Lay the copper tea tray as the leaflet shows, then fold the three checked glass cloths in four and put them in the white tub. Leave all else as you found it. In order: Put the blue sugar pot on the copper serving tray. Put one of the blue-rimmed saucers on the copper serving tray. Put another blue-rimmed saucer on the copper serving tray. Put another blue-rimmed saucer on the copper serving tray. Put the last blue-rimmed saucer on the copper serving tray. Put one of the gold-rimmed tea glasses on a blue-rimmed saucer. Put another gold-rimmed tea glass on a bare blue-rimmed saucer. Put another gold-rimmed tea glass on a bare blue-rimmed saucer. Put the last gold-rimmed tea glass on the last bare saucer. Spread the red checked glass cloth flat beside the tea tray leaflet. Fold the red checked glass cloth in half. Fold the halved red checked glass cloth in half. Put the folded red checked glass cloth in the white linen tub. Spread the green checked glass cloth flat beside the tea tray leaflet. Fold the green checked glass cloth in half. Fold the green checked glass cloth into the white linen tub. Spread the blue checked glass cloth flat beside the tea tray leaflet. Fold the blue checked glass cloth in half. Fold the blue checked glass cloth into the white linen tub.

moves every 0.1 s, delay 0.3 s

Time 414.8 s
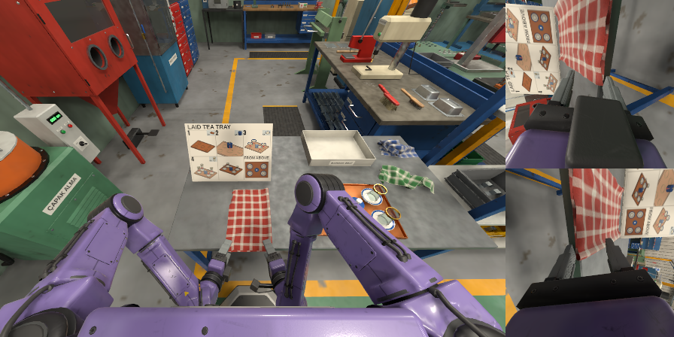C550 R514682298475550583486413548057e539589304 L475682297520551584488586451056e412606296 E500550

hold
R501503499 L501502499
R502506498e508508501 L501506498e508502502
R503511497e514516501 L501511497e515503504
R505516496e521522501 L502516496e522505506
R506519498e523524500 L503519498e526505507
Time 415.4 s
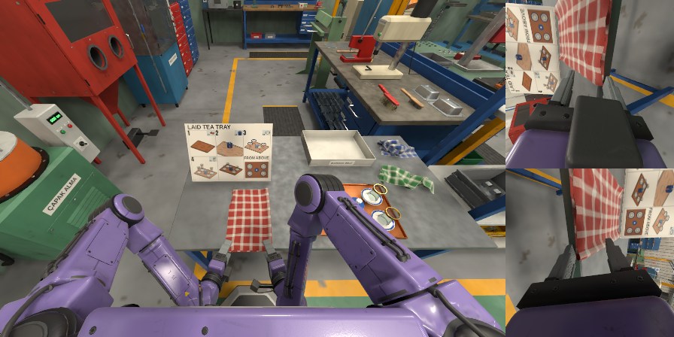C550 R514683298475550583486413547057e539590304 L475683297520550584488586451056e412606296 E500550

R506521500e520523499 L503520500e528504507
R505520503 L502520503e526503506
R504520504 L502519505e524502505
R502516504 L501516505e520501504
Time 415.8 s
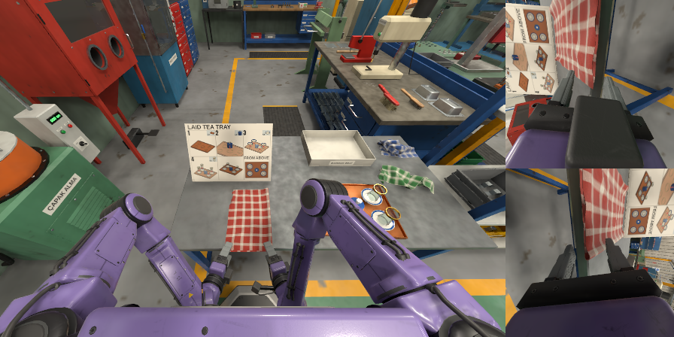C550 R515687297475550583486413547057e544595304 L476687296520550584488587451056e417608297 E500550

R502511503 L501511503e517500503
R501506500 L500507499e514500502
R501503495 L500503495e511500502
R500501492 L500502492e510502501
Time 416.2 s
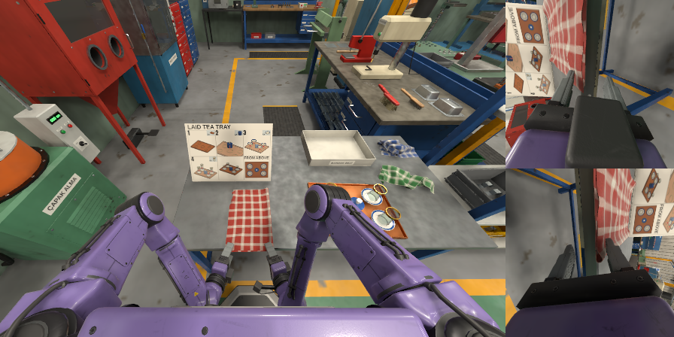C550 R516693298475549583486413547057e547600303 L476692298520550584488587451056e425608299 E500550

R500501490 L500501490e509503500
R500501490 L500501490e509503500
R500501492499500500500 L500501492e509502500
L500501494
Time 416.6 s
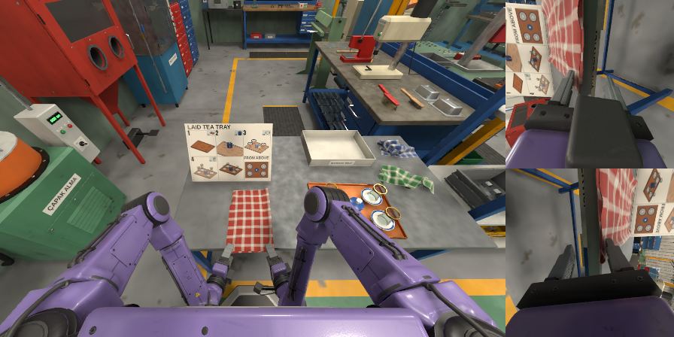C550 R516694297475549583486413547058e547602303 L476693297520550585488587452056e428609300 E500550

hold
hold
hold
hold
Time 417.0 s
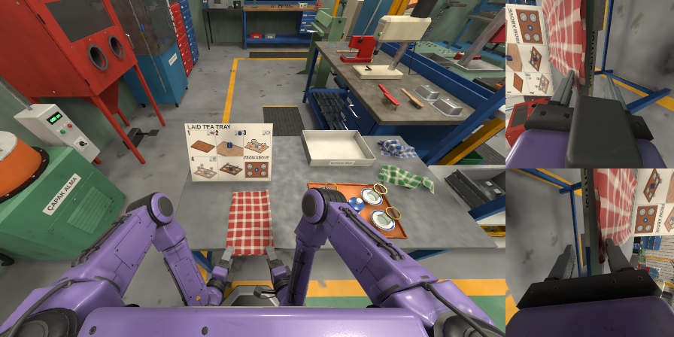C550 R516694295475549583486413547058e546603302 L476693295520550585488587452056e431609300 E500550

R500498500 L500499500e504497502
R499496500 L500497501e507493504
R499492502 L501493502e509489506
R499489503 L501489503e508486507
R499486504 L501486504
R498486504 L501486504
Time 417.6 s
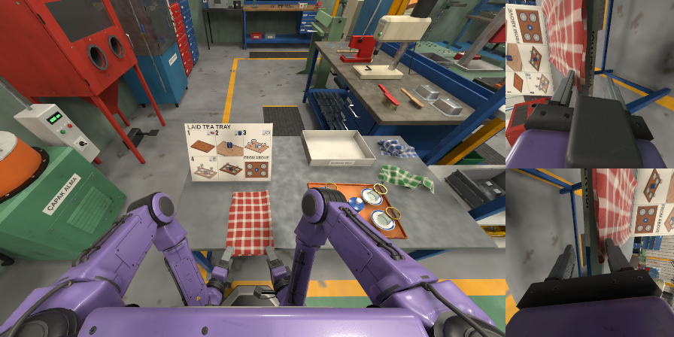C550 R516693295475550583486413548057e546602302 L476693294520550584488587452056e432609300 E500550

R498487504 L501487504
R499490503 L501490503
hold
hold
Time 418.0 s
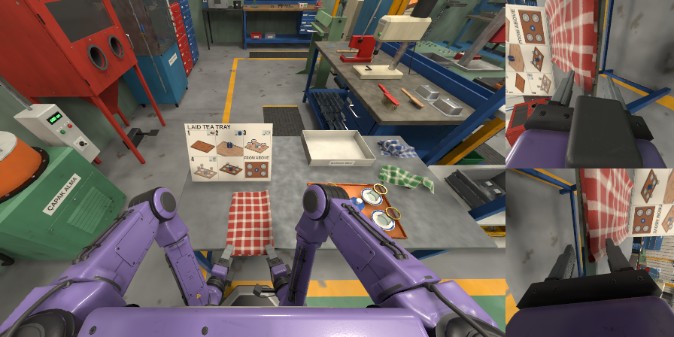C550 R516690296475550583486413548057e546599303 L476690295520550584488586451056e434605302 E500550

hold
hold
R500500500500500500480 L500500500500500500481
hold
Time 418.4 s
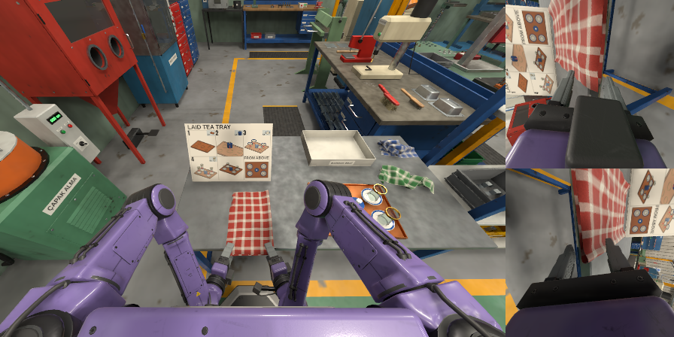C550 R516687297475550583486413548057e546597304 L477687296520550584488586451056e433603302 E500550

hold
hold
R500500500500500500482 L500499500500500500482
hold
